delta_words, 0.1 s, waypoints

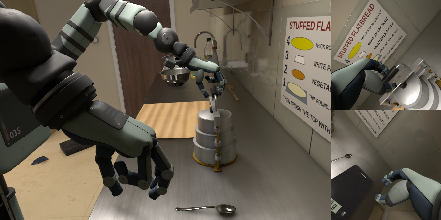R -53 185 239, 0 100 0, 100 0 -9, 34, tips 12 16 105, 20 62 105, 6 63 105, -8 34 55. L 122 204 670, 17 98 -1, -98 17 9, 25, tips 13 -21 105, 20 -58 105, 5 -58 105, -8 -33 56. Base. Camera 418, -3 35 94, 100 9 0

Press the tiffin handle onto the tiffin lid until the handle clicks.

R right 1 tipaway 0 close 1t500500500i500501500m500500500r500500500 L right 2 down 11 tipaway 0 open 1t500500500i500500500m500500500r500500500 B500500500
